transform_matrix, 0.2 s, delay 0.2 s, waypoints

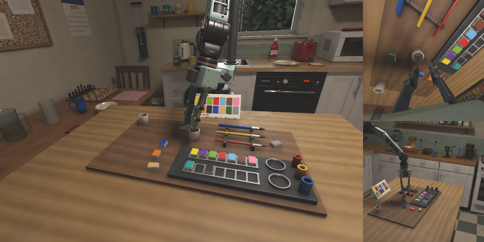R 627 70 99, 23 -22 -95, 69 73 0, 31. Base. Camera 1168 230 383, -84 -30 -45, -32 95 -4
matrix: -0.688 0.688 0.231 0.627 0.652 0.726 -0.221 0.070 -0.320 -0.001 -0.947 0.099; gripper: 0.031
base: 0.000 0.000 0.000

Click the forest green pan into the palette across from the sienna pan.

matrix: -0.334 0.936 0.109 0.538 0.878 0.351 -0.324 0.019 -0.342 -0.013 -0.940 0.089
